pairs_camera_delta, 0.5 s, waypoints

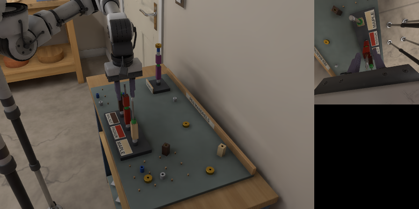R -106 -33 909, 0 81 58, -93 21 -29, 36. Base. Camera 685, 0 -81 -58

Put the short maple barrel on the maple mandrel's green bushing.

position x=+2 y=-19 z=-14 rotation rx=+0.0 ry=+0.2 rz=+0.2 grip=+1
